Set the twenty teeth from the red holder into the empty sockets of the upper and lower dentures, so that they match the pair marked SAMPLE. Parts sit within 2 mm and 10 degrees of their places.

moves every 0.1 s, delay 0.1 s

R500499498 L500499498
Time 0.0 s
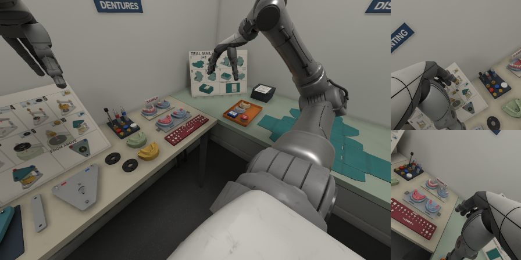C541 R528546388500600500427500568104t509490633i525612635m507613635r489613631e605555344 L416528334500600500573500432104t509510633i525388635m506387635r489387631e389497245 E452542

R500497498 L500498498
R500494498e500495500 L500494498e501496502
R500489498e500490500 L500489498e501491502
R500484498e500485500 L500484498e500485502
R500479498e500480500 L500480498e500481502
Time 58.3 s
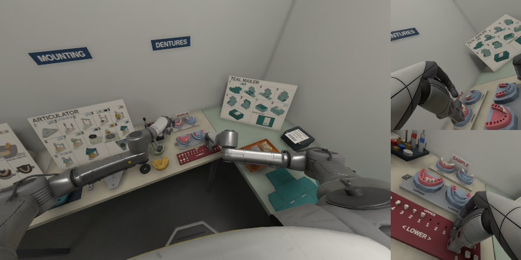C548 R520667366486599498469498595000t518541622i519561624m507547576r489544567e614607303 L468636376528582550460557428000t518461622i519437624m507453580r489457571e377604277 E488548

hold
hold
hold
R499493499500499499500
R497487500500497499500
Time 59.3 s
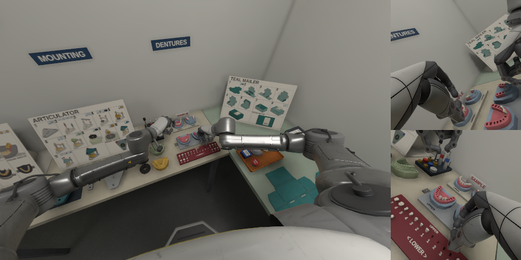C548 R507658371490599491428499570000t518541622i519561624m507547576r489544567e608589322 L468636376528582550460557428000t518461622i519437624m507453580r489457571e377605277 E488548

R458494518500462501500
R463496516500464501500e445455544
R469496514500466500500e445472532
R478497508500475501500e457491519
R489502501500487501500
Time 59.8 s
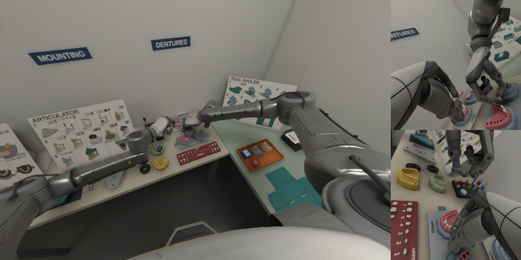C548 R490657378496599487401499516000t518541622i519561624m507547576r489544567e585572340 L469636376528582550460557428000t518461622i519437624m507453580r489457571e378605276 E488548

R498504499
R500502498500499500500
Rt499502499i500497498m500500499
hold
hold
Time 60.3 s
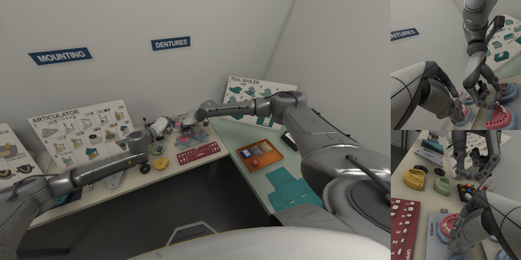C548 R489658379497599487401498512000t518541622i519561623m507547576r489544567e583573341 L469636376528582550460557428000t518461622i519437624m507453580r489457571e377605276 E488548

R501501499
R501504500
R501505500
R500504499
R500503498
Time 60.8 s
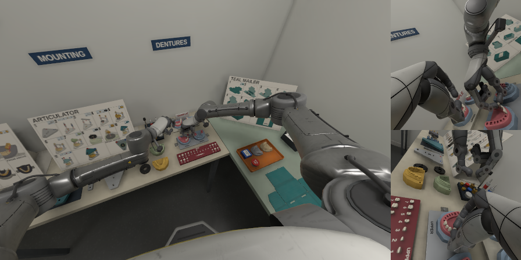C548 R489661379497599486401498512000t518541622i519561623m507547575r489544567e582574340 L469636376528582550460557428000t518461622i519437624m507453580r489457571e377605276 E488548

R500502498
R500501499
R500501499
hold
hold
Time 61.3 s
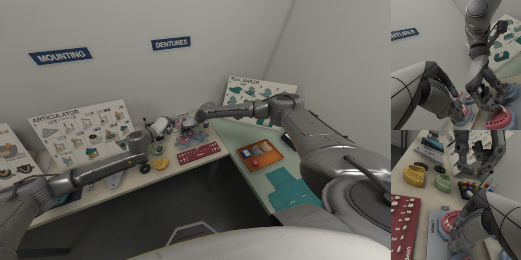C548 R489662379497599487401498512000t518541622i519561623m507547575r489544567e582575340 L469636376528582550460557428000t518461622i519437624m507453580r489457571e377605276 E488548

hold
Rt499501500i500499500
hold
Rt500499500i500501500
hold
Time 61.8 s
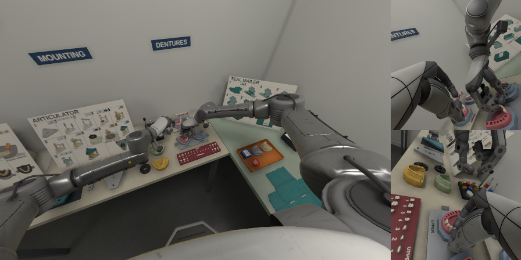C548 R489662379497599487401498512000t518540623i519561624m507547575r489544567e582575340 L469636376528582550460557428000t518461622i519437624m507453580r489457571e377605276 E488548

Rt500499500i500501500
Rt500499500i500501500
Rt500497500i500503500
hold
Ri500501500
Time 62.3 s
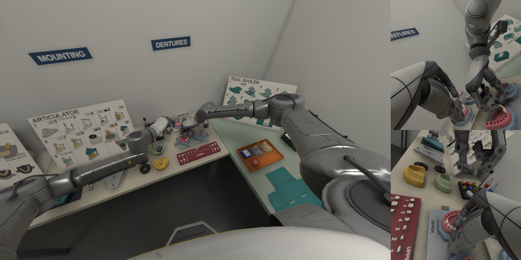C548 R489662379497599487401498512002t518538622i519564623m507547575r489544567e582575340 L469636376528582550460557428000t518461622i519437624m507453580r489457571e377605276 E488548

Rt500499500m500500502r500500502
R500497499i499500500r500500503 L502496496500499500500
R500493499500501500500m500500502 L506489489499496501500
R505488497500505500500m500500502r500500502 L511482480498494501500
R518487491501516500500m500500502 L517479472497491501500e502494509
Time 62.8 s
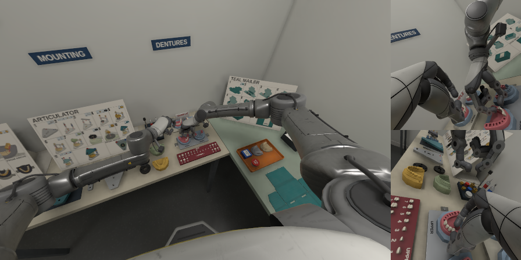C548 R490659379497599487401499515003t517537622i518565624m507547578r489544570e584573340 L471633371525583550463556426000t518461622i519437624m507453580r489457571e377603277 E488548

R530489485500526500500m500500502 L519479469497490502500e506497511
R537494478499530501500m500500502e554518470 L516484474497492502500e508500510
R541499476500531501500e556541457 L512490480498494502500e509502508
R546502475500535501500 L508496487499496501500
R551504473500539500500 L503498494
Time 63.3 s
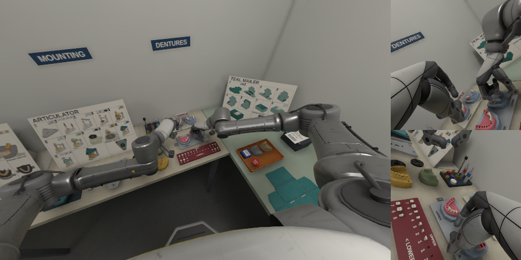C548 R508657369490599490423499563003t517537622i518565624m507547580r489544571e610582323 L477626360517585549472552419000t518461622i519437624m507453580r489457571e380604280 E488548

R550510474500541500500e538548439
R543517477501539500500
R530520484501529500500
R514517492501515499500
R504512497500505499500
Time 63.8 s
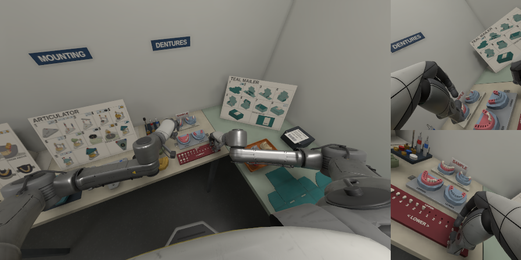C548 R526664360485599498468498595003t517537622i518565624m507547580r489544571e621601300 L477626360517585549472552419000t518461622i519437624m507453580r489457571e380604281 E488548

hold
R500501499
hold
hold
L500499498
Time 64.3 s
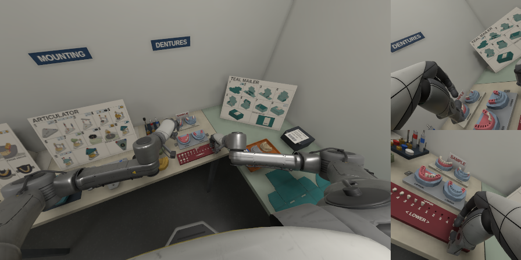C548 R527665360486599497469498595003t517537622i518565624m507547580r489544571e621602299 L477626360516586549472552419000t518461622i519437624m507453580r489457571e380604281 E488548

R500500499
R499503500
R499506500
R499507499
R500505498
R500503499
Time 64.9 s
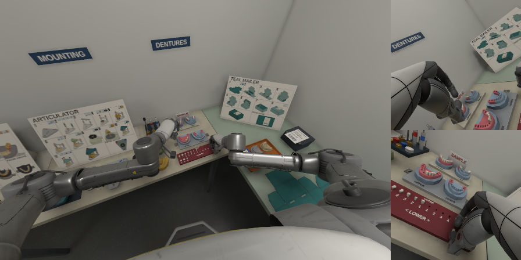C548 R527668360486599497469498595003t517537622i518565624m507547580r489544571e620604298 L477626360517586549472552419000t518461622i519437624m507453580r489457571e380604281 E488548

R499502499
R499501499
Ri500501500
Rt500501500i500499500
Rt501504500i501496500
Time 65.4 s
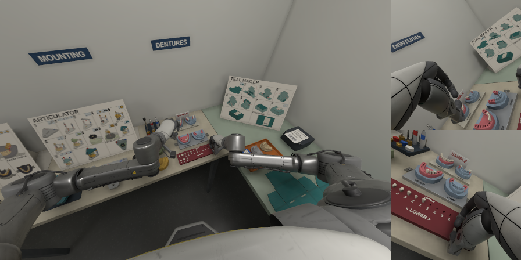C548 R527669360486599497469498595003t517537622i519565623m507547580r489544571e620604298 L477626360517586549472552419000t518461622i519437624m507453580r489457571e380604281 E488548

hold
Rt500504501i500496501
Rt500499500i500496500
Rt500501500i499500500
Rt500502499i500499499m500500498r500500499
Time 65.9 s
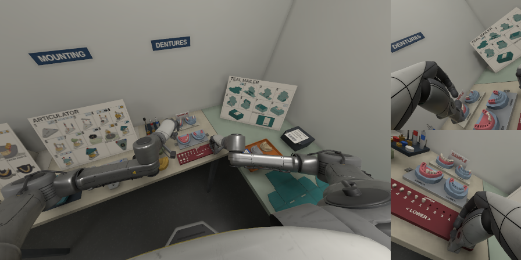C548 R527668360486599498469498595000t518539622i519560624m507547580r489544571e620604299 L477626360517585549472552419000t518461622i519437624m507453580r489457571e380604281 E488548

Rm500500497r500500497
Rm500500497
Rm500500498r500500498
hold
R500499499
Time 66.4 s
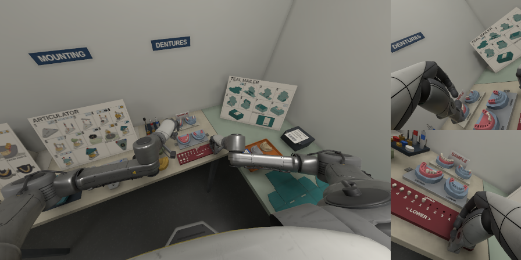C548 R527669360486599497469498595000t518540622i519561623m507547577r489544568e620604298 L477626360517586549472552419000t518461622i519437624m507453580r489457571e380604281 E488548

R500498499
R500497499
R499496499m500500499r500501499
R499495499
R499496499
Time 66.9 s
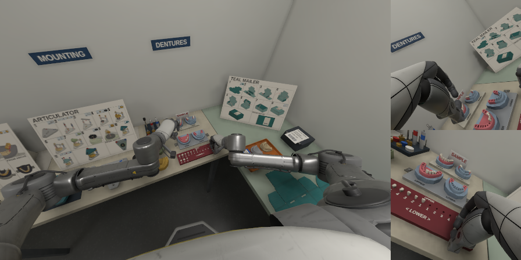C548 R527668360486599497469498595000t518540622i519561623m507547576r489544567e621604298 L477626360517586549472552419000t518461622i519437624m507453580r489457571e380604281 E488548

R500497499
hold
hold
hold
R499494499
R499488500500498500500
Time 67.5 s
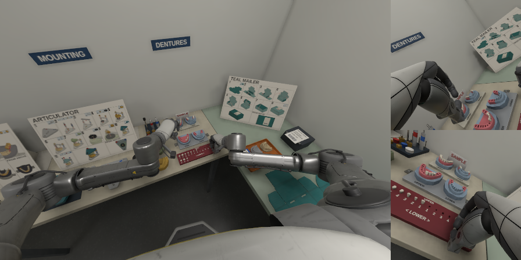C548 R527667360486599497469498595000t518540622i519561623m507547576r489545567e621603299 L477626360517586549472552419000t518461622i519437624m507453580r489457571e380604281 E488548

R496481506500490500500
R492478513500480499500
R487480523500471499500
R484485529500466500500e487447547
R483490532499465501500e478444551
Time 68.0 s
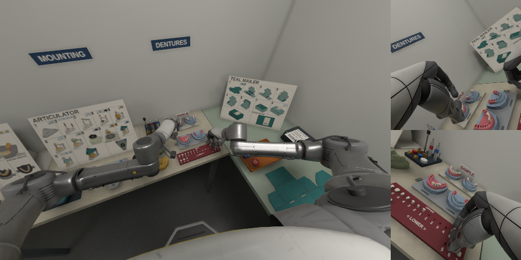C548 R523659367489599493440499580000t518540622i519561623m507547576r489545567e620586314 L477626360516585549472552419000t518461622i519437624m507453580r489457571e380604281 E488548

R483494531499467501500e467444552
R485496530500469500500e460451547
R487495529501472500500e459471536
R486496525501473500500e461498524
R486496520500473500500e463520515
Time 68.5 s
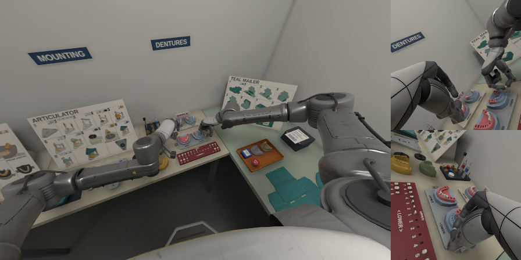C548 R516657383494599488406499535000t518540622i519561623m507547576r489545567e602568333 L477626360516586549473552419000t518461622i519437624m507453580r489457571e381604280 E488548

R488498516499474500500e461524513
R492502509499481500500
R496504503500491500500
R500504500
hold
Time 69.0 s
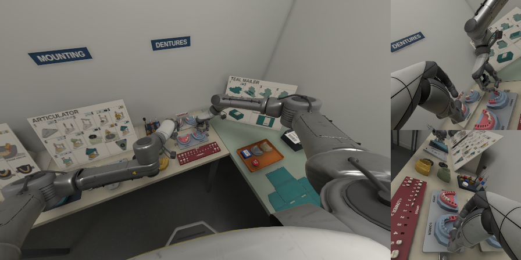C548 R512658389498599486400498504000t518540622i519561623m507547576r489545567e592576337 L477626360517586549473552419000t518461622i519437624m507453580r489457571e381604280 E488548

hold
hold
R499502499
R499505499
R500505498501499500500
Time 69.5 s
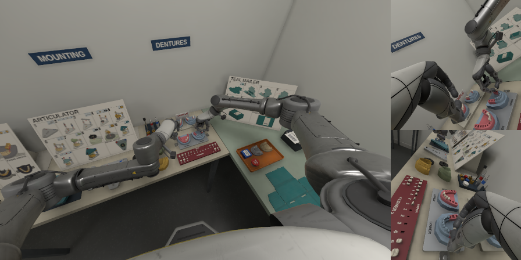C548 R512659389498599486400499504000t518540622i519561623m507547576r489545567e591577337 L477626360517586549472552419000t518461622i519437624m507453580r489457571e380604280 E488548

R500504498
R500502499500500500500
R500502499t499502500
Rt499502500
R499501498t499502499
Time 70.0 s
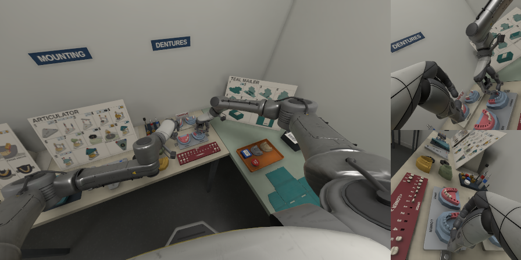C548 R512662389498599486400499503000t518540622i519561623m507547576r489545567e590578337 L477626360517586549472552419000t518461622i519437624m507453580r489457571e380604280 E488548

R499500499t499502499i500498499
Rt499502499
Rt499502500
Rt499502500
Rt499501500
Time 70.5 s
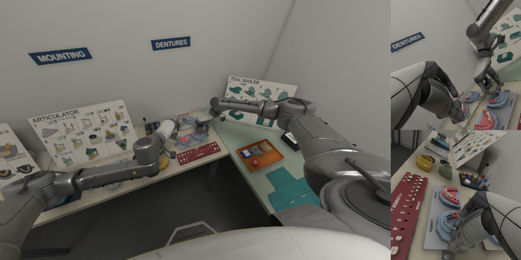C548 R512662389498599486400499503000t518540622i519561623m507547576r489545567e590578337 L477626360517586549472552419000t518461622i519437624m507453580r489457571e380604280 E488548

Ri500499500
Rt500499500i500501500
hold
Rt500499500i500501500
Rt500498500i500502500
Rt499497500i499503500
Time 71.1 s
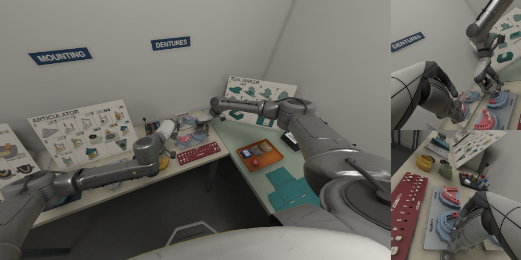C548 R512662389498599486400499503000t518539622i519562623m507547576r489545567e590578337 L477626360517586549472552419000t518461622i519437624m507453580r489457571e380604280 E488548

Rt499496500
Ri500501500
hold
R500498498i500501500m500500502r500499502
R500494498t500501500r500499503
